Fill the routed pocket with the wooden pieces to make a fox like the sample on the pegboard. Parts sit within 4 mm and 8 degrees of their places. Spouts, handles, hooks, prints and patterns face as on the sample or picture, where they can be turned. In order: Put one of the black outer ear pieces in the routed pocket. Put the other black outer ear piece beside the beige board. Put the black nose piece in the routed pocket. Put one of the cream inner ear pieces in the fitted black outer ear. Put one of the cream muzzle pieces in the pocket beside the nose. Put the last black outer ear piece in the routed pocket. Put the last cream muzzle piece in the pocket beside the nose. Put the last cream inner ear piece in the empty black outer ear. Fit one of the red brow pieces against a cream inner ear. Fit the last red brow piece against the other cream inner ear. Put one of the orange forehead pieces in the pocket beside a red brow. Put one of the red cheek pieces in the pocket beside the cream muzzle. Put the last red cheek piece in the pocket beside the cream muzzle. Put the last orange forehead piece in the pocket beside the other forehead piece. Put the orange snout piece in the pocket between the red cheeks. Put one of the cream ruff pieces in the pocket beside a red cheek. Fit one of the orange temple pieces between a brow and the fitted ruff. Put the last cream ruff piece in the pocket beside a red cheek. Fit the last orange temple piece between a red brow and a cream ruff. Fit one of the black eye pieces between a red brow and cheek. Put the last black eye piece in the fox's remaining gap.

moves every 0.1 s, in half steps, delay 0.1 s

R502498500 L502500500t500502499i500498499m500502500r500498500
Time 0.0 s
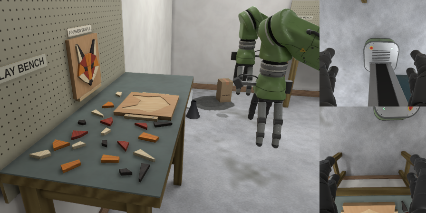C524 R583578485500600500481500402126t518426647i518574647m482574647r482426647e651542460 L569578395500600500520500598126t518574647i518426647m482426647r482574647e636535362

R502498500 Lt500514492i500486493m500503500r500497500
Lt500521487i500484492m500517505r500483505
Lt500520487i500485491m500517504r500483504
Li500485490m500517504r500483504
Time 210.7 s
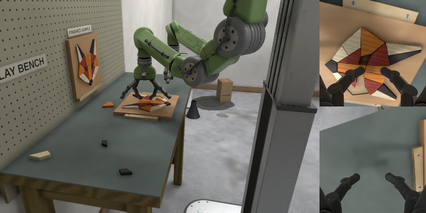C524 R518596566500600500456500410126t518397629i518604628m482531647r482467647e572553515 L483597497501600501400501498126t518599631i518396628m482477647r482523647e533550441

L418500391498456502500i500500499
L418500391498456502500
L418502391498458500500i500500499
L418502391498456500500
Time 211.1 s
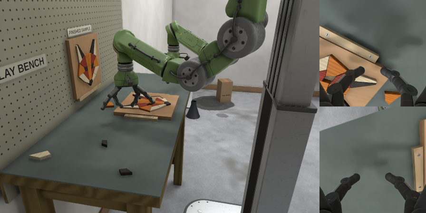C524 R518596567500600500456500410126t518397629i518604628m482531647r482467647e572553515 L466598475500600500405500468126t518599631i518397628m482477647r482523647e529551433

L416500392498456500500
L416498392498456502500i500499500
L418498391498458502500
L419498393498458502500
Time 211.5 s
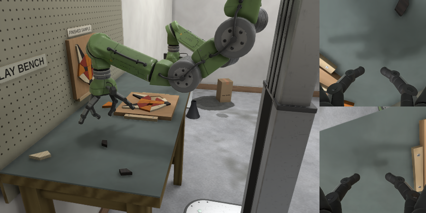C524 R518596567500600500456500410126t518397629i518604628m482531647r482467647e572553515 L448598453500600500420501440126t518599631i518396628m482477647r482523647e521550428

L419500393498456500500
L419500393498456500500
L417498394500456502500
L419498395500458502500
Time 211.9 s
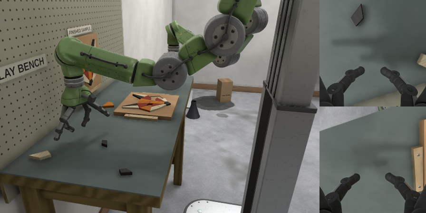C524 R518596566500600500456500410126t518397629i518604628m482531647r482467647e572553515 L432598431501600500442501419126t518599631i518396628m482477647r482523647e509546422

L427498402498462502500
L436498416498466502500
L453498439498474502500
L471496461498484502500
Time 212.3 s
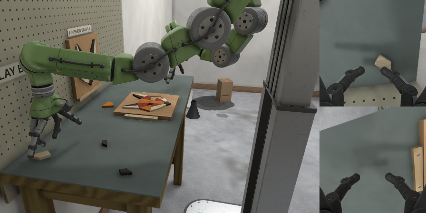C524 R518596566500600500456500410126t518397629i518604628m482531647r482467647e573553515 L417598412501600501465501406126t518599631i518396628m482477647r482523647e495537415

L488498482
hold
L502498502
hold
